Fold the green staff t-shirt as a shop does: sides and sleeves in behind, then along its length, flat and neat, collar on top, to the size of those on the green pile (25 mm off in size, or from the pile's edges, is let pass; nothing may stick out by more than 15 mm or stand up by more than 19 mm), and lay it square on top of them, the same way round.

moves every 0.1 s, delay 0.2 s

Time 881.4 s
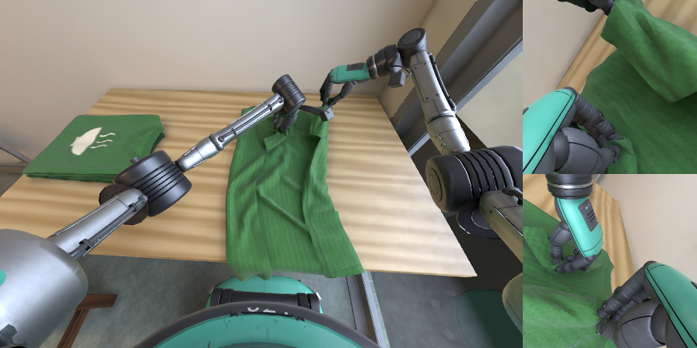C555 R552583380479597514408476531000t515538625i522551626m504549626r488547622l472549610e582558288 L521603369484599506465500406011t514465624i520440626m504438626r487435623l471435610e451568294 E503546

L502496500t500501500i500499500m500498500
L501495500
L500494500
L500493500
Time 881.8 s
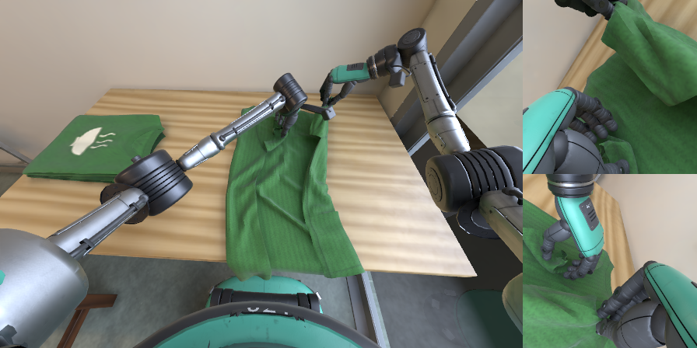C555 R552583380479597514408476531000t515538625i522551626m504549626r488547622l472549610e582558288 L522602369484599506465500406033t516477624i521429625m504429625r488429621l472428609e452568294 E503546

L500492500
L499488500500500499500e497494504
L498484500499500498500
R500499500 L497482500499500497500
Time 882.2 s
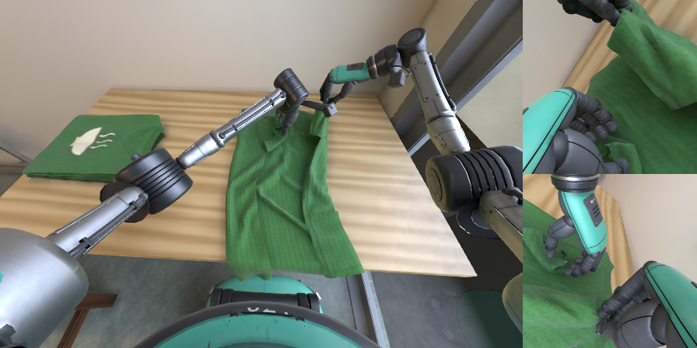C555 R552583380479597514408476531000t515538625i522551626m504549626r488547622l472549610e582558288 L522599369484599506465500406032t515477624i521430625m504430625r488429621l472427609e452566295 E503546

L496483500499500496500
L496485500498500496500
L494488500498500497500
L491489500499500497500
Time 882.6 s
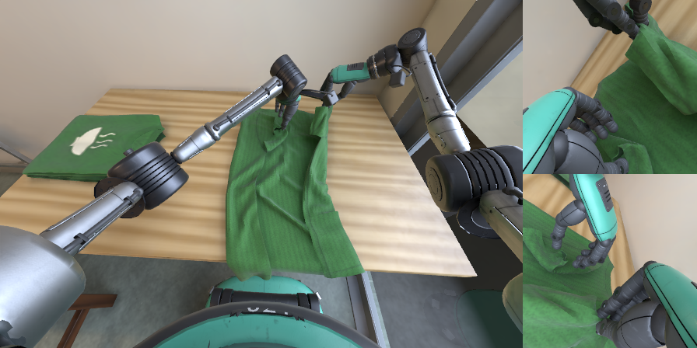C555 R552583380479597514408476531000t515538625i522551626m504549626r488547622l472549610e582558288 L521593369489599505465501406032t515477624i521430625m504430625r488429621l472427609e449565296 E503546

L486491499499500496500
L481493500498501496500
L478494499498501496500
L475494500499501496500
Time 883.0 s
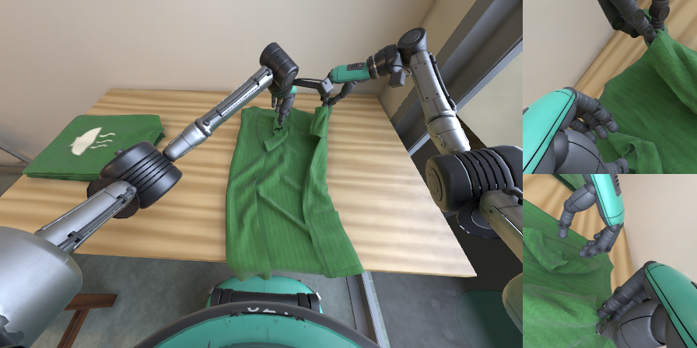C555 R552583380479597514408476531000t515538625i522551626m504549626r488547622l472549610e582558288 L517589369494600503465500406032t515477624i521430625m504430625r488429621l472427609e444565295 E503546

L474495499499501497500
L475496499498501497500
L476497499498501497500
L478498499498501497500
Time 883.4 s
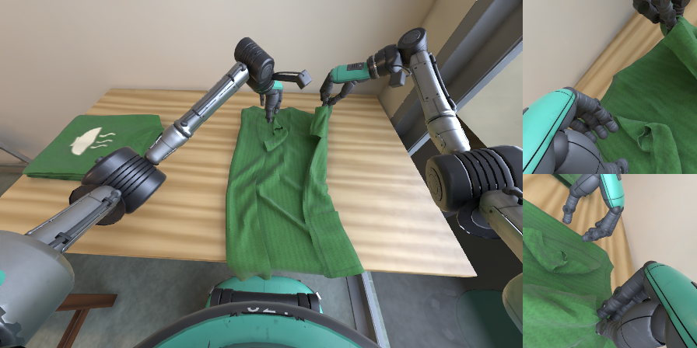C555 R552583380479597514408476531000t515538625i522551626m504549626r488547622l472549610e582558288 L507586369499600501463501407032t515477624i521430625m504430625r488429621l472427609e436568294 E503546

L481498500499501497500
L489499500
L496500499
hold
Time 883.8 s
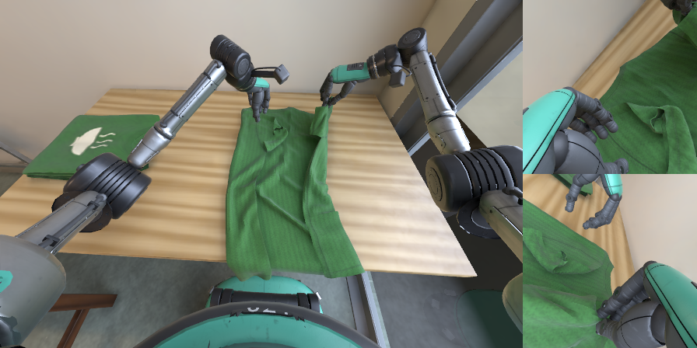C555 R552583380479597514408476531000t515538625i522551626m504549626r488547622l472549610e582558288 L498586369503600499462500407032t515477624i521430625m504430625r488429621l472427609e430569292 E503546

hold
R501500500 L504501501t500503500i500497500m500497500r500497500l500497500
R503500500 L507502502t500507500i500493500m500493500r500493500l500493500
R505499500 L511504502
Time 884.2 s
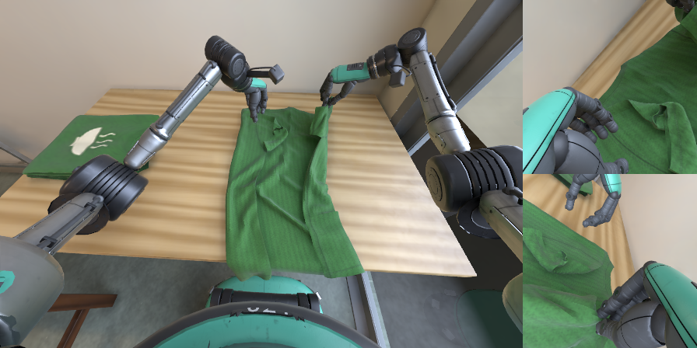C555 R552583380479597514408476531000t515538625i522551626m504549626r488547622l472549610e582558288 L498586369503600499462500407032t515477624i521430625m504430625r488429621l472427609e430569292 E503546

R507499499 L512506502
R507499499 L513508502
R507500500 L513508502
R508500500 L513509502
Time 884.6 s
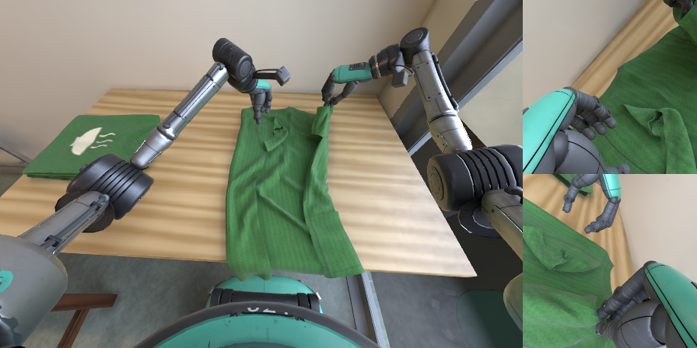C555 R555583380479597514408476531000t515538625i522551626m504549626r488547622l472549610e583558288 L503588370503600499462500408045t515483624i521423625m504423625r488423622l472421609e434569293 E503546

R508499500 L513510502
R509499500 L512512502
R509499500 L511512502
R509500499 L509513502
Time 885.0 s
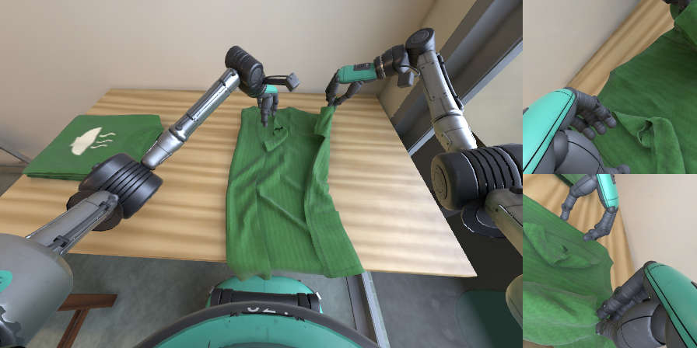C555 R558583380479597514408476531000t515538625i522551626m504549626r488547622l472549610e584556288 L508592371503600499462500408046t515483624i521423625m504423625r488422621l472421609e438569293 E503546

R508500499 L507514501
R508500500 L506514501
R507499500 L505514501e502501500
R507499500 L504513501
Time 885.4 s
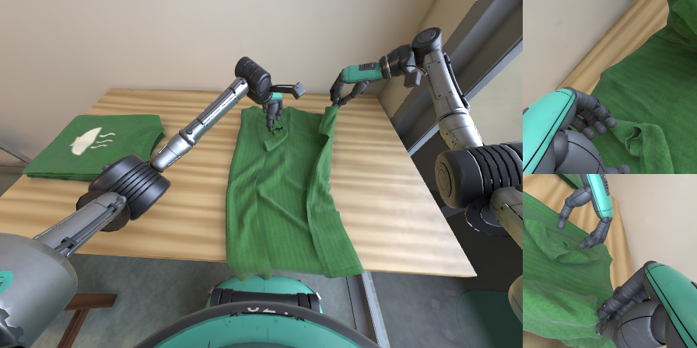C555 R561583380479597514408476531000t515538625i522551626m504549626r488547622l472549610e585555288 L512598371503600499462500408046t515483624i521423625m504423625r488422621l472421609e441571292 E503546

R506499500 L503512501
R505499500 L502511501
R504499499 L501509501
L501505500
